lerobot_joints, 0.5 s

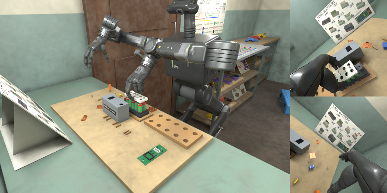R joints 122 64 -85 117 -100 85 -128, 487 -270 211, 0 0 -100, 100 0 0, 96, tips 15 -12 123, 21 106 124, 4 106 125, -13 107 122, -28 104 102. L joints 115 24 -94 117 66 -87 94, 474 20 113, 0 0 -100, -100 0 0, 42, tips 15 -15 125, 23 -73 125, 6 -72 125, -10 -42 56, -22 -42 51. Torso joints 178. Base. Camera 952 608 468, -61 -67 -43, -74 68 -1
{"right_j1.pos": 121.7, "right_j2.pos": 64.4, "right_j3.pos": -85.0, "right_j4.pos": 116.7, "right_j5.pos": -99.6, "right_j6.pos": 85.3, "right_j7.pos": -127.6, "right_grip.pos": 100, "right_thumb_x.pos": 15.0, "right_thumb_y.pos": -12.0, "right_thumb_z.pos": 123.1, "right_index_x.pos": 21.1, "right_index_y.pos": 105.6, "right_index_z.pos": 124.2, "right_middle_x.pos": 4.0, "right_middle_y.pos": 106.3, "right_middle_z.pos": 125.3, "right_ring_x.pos": -12.5, "right_ring_y.pos": 106.7, "right_ring_z.pos": 121.6, "right_little_x.pos": -28.1, "right_little_y.pos": 104.4, "right_little_z.pos": 102.2, "left_j1.pos": 114.8, "left_j2.pos": 24.2, "left_j3.pos": -94.3, "left_j4.pos": 116.7, "left_j5.pos": 65.8, "left_j6.pos": -87.4, "left_j7.pos": 93.9, "left_grip.pos": 44, "left_thumb_x.pos": 15.3, "left_thumb_y.pos": -15.4, "left_thumb_z.pos": 124.5, "left_index_x.pos": 23.3, "left_index_y.pos": -72.6, "left_index_z.pos": 125.2, "left_middle_x.pos": 5.9, "left_middle_y.pos": -72.4, "left_middle_z.pos": 125.0, "left_ring_x.pos": -10.4, "left_ring_y.pos": -42.2, "left_ring_z.pos": 56.2, "left_little_x.pos": -22.0, "left_little_y.pos": -41.8, "left_little_z.pos": 50.7, "t1.pos": 178.1, "forward.pos": 0.0, "left.pos": 0.0, "turn_left.pos": 0.0}

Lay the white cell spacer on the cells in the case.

{"right_j1.pos": 121.8, "right_j2.pos": 64.4, "right_j3.pos": -85.0, "right_j4.pos": 116.8, "right_j5.pos": -99.6, "right_j6.pos": 85.4, "right_j7.pos": -127.6, "right_grip.pos": 100, "right_thumb_x.pos": 14.9, "right_thumb_y.pos": -12.0, "right_thumb_z.pos": 123.1, "right_index_x.pos": 21.1, "right_index_y.pos": 105.6, "right_index_z.pos": 124.3, "right_middle_x.pos": 3.9, "right_middle_y.pos": 106.3, "right_middle_z.pos": 125.3, "right_ring_x.pos": -12.6, "right_ring_y.pos": 106.7, "right_ring_z.pos": 121.6, "right_little_x.pos": -28.2, "right_little_y.pos": 104.3, "right_little_z.pos": 102.2, "left_j1.pos": 114.5, "left_j2.pos": 24.2, "left_j3.pos": -94.5, "left_j4.pos": 116.9, "left_j5.pos": 65.5, "left_j6.pos": -87.4, "left_j7.pos": 94.0, "left_grip.pos": 29, "left_thumb_x.pos": 16.2, "left_thumb_y.pos": -30.7, "left_thumb_z.pos": 122.2, "left_index_x.pos": 22.8, "left_index_y.pos": -65.8, "left_index_z.pos": 124.5, "left_middle_x.pos": 6.4, "left_middle_y.pos": -65.2, "left_middle_z.pos": 123.1, "left_ring_x.pos": -10.6, "left_ring_y.pos": -42.4, "left_ring_z.pos": 56.0, "left_little_x.pos": -21.3, "left_little_y.pos": -40.9, "left_little_z.pos": 51.1, "t1.pos": 177.9, "forward.pos": -0.1, "left.pos": 0.0, "turn_left.pos": 0.0}
